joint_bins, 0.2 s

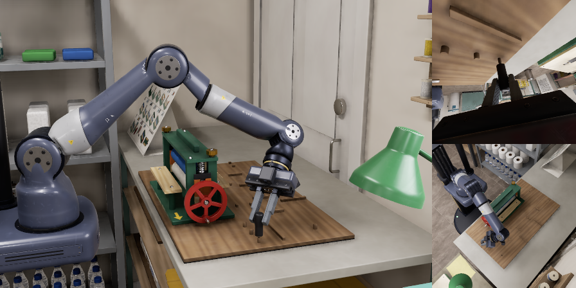R joints 12 61 56 -36 91 -48, 527 -230 951, -50 -49 -71, 71 -71 -1, 21. Torso joints 532. Base. Camera 111 -1284 1415, 28 93 -25, 96 -29 -1

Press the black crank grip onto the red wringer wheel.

136 116 132 149 127 98 26 128 128 128 128
